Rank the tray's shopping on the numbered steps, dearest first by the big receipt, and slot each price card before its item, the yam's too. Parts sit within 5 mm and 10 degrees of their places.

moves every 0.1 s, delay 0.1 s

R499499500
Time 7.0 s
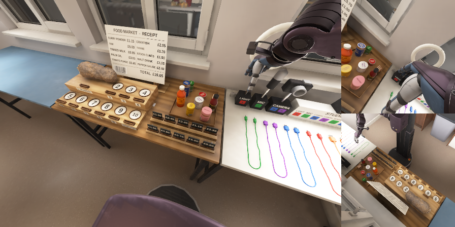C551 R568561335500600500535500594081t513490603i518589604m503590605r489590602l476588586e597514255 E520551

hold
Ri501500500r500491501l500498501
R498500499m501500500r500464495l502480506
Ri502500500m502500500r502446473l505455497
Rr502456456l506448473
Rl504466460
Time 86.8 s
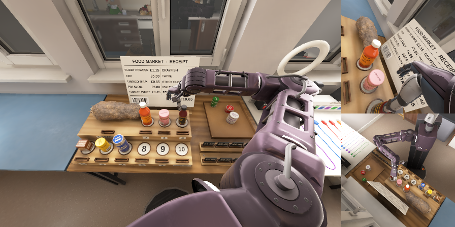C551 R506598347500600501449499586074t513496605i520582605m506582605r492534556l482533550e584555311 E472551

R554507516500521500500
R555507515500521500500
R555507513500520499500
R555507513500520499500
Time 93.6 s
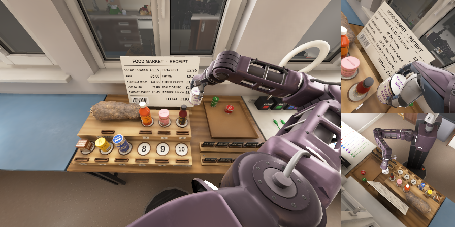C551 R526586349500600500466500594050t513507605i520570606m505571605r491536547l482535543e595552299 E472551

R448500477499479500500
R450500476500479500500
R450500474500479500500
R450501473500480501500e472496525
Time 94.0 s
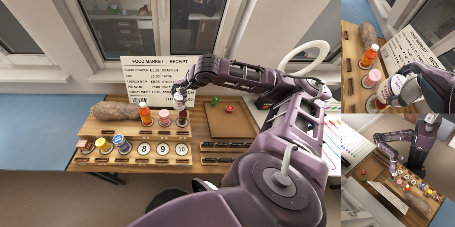C551 R506587341501600500441500581050t513507605i520570606m505571605r491536547l482535543e586554310 E472551

R451503472500480501500e469493524
R452505471500479500500
R452509469500480500500
R452513468500483501500
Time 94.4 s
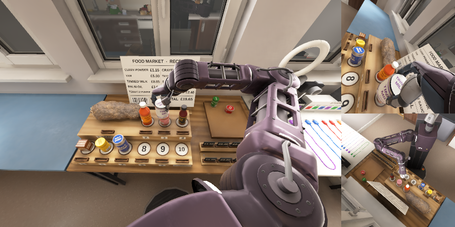C551 R487588330500600500421500562050t513507605i520570606m505571605r491536547l482535543e572553320 E472551

R454519467500487501500e455505518
R458526468500492500500e456507516
R465536473500496500500e460516511
R475547480e471529505
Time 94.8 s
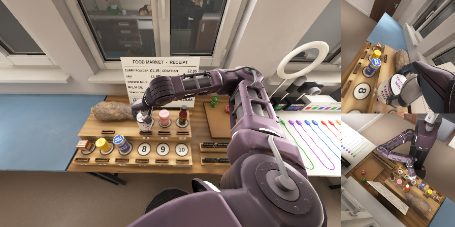C551 R469596318500600500411500545050t513508605i520570606m505571605r491536547l482535543e555557328 E472551

R486552488
R494557493
R499555497
R501551499
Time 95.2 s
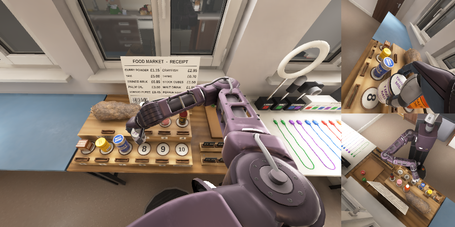C551 R462616313500600500410500544050t513508605i520570606m505571605r491536547l482535543e546569328 E472551

R501541500
R500530499t501529494i499486498
R500518499
hold
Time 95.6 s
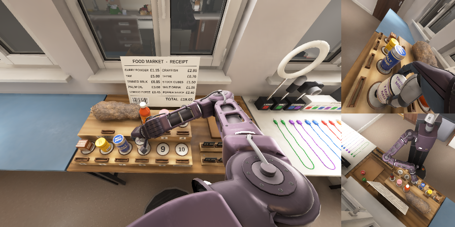C551 R462633313500600500410500545050t513508605i520570606m505571605r491536547l482535543e547579325 E472551

hold
hold
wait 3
R500499498
hold
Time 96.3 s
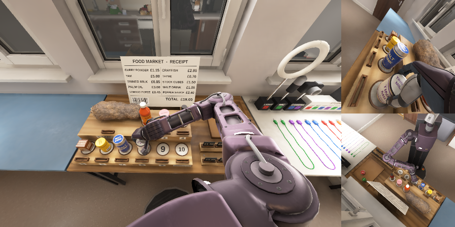C551 R462635313500600500410500545050t512508605i520570606m505571605r491536547l482535543e547580324 E472551

hold
hold
R499504497
R499510494501499500500
R499512494
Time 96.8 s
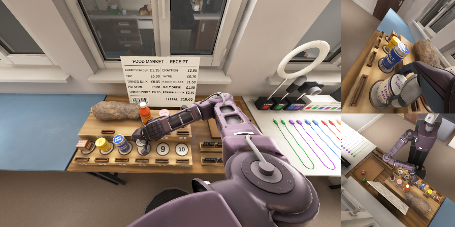C551 R462635312500600500411500545050t512508605i520570606m505571605r491536547l482535543e547581324 E472551

R499511497501500500500t501522497i499489499m500489498
R500506499t500507500i500496500m500496500
R500503499t500499500i500501500m500501500
Rt500497500i500503500m500503500
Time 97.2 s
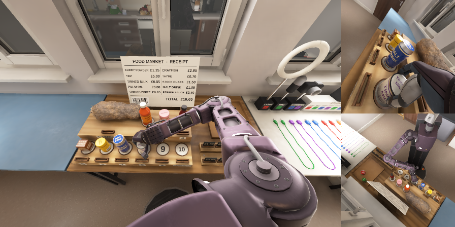C551 R462639311500600501410499544051t512507605i520570606m505571605r491536547l482535543e546584323 E472551

Rt500496500i500505500m500505500
Rt500492500i500510500m500509500r500500503l500500502
Rt500494500i500506500m500505500r500499503l500499503
Rt501497500r500498506l500498505
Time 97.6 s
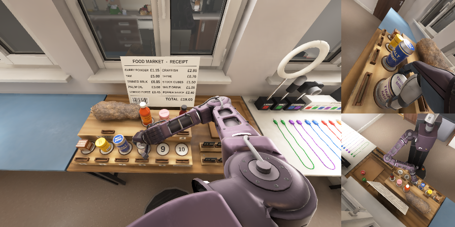C551 R462640311500600501410499544062t512502605i520576606m505577606r491536547l482535543e546584323 E472551

Rt501501500l500499503
Rr500500503
Rr500500502l501500501
Rr500500502l501500501
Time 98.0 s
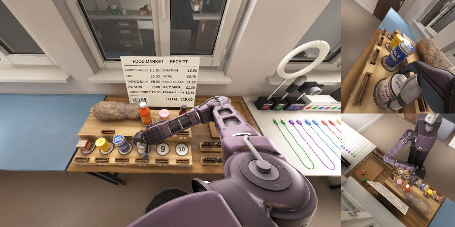C551 R462640311500600501410499544067t513500605i520579606m505579606r492534554l482533548e546584323 E472551

Rl500500501
Rl500500501
R499492499l500500501
R499480499
R499464499l500500501
R500451499
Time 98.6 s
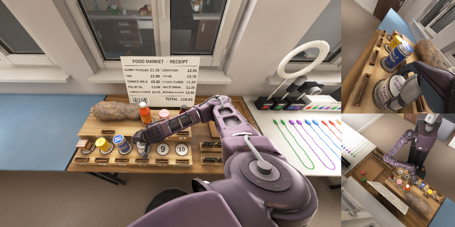C551 R462637311500600501410499544067t513500605i520579606m505579606r492534555l482533549e546583324 E472551

R500443499
R499440499l501500501e497461512
R503441502e501450511
R509442507e510449506
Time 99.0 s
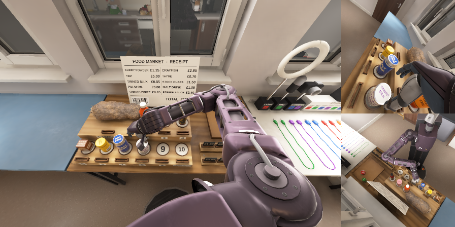C551 R462616311500600501410499544067t513500605i520579606m505579606r492534555l482533550e546571328 E472551

R521450515500502500500t500502500m500499500
R533461524500504500500t500511501i499496501m500494500r500500499l500500499
R541476530499509501500t500503500i500499500m500498500r500499500l500499500
R543486531499515502500t500513500i499494500m500494499r500500499l500500498
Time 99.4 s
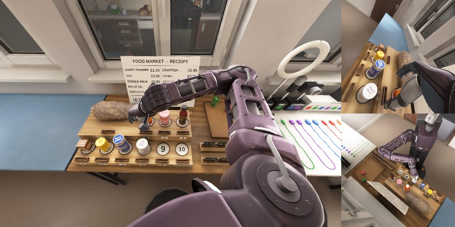C551 R470596317500600502411499546063t513502605i520578606m505578606r492534555l482533550e556555328 E472551

R541493529500519502500t500497499i500499499m500500499r500500501l500500501
R538498528500520502500t500507500i500498500m500495500r500501500l500500499
R536501527500521502500t500493499i500502499m500502500r500500501l500500501
R536503527499521502500i500501500
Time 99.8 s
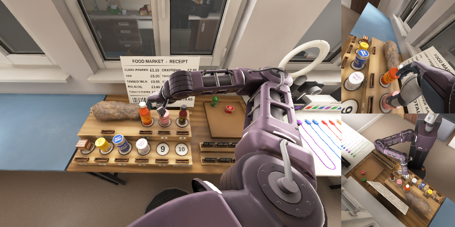C551 R486592329496600501424497565054t513508605i520574606m505574605r492534555l482533550e573554319 E472551

R536504526500521502500
R536505526500521502500
R536506526500521503500
R536506527500521503500
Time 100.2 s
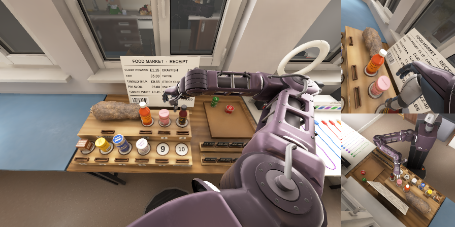C551 R501594340493600502446495584060t513503604i520575606m505575605r492534556l482533550e584554311 E472551

R536506527500521502500
R536506526500521502500
R536506526500521502500
R536506526500521502500
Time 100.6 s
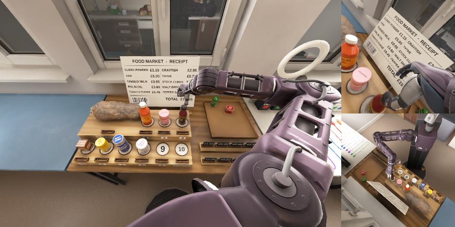C551 R515596351490599503473494596060t513503604i520575606m505575605r492534556l482533550e590554304 E472551

R535506526500521502500
R536507526499521503500
R536506527500521503500
R536506527500521502500
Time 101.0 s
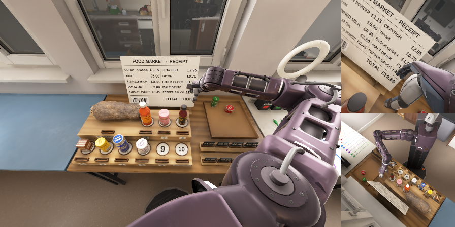C551 R530599361487599505501495600060t513503604i520575606m505575605r492534556l482533550e594554301 E472551

R536506526500521502500
R535507526500521502500
R535508526500521502500
R535509526500521502500
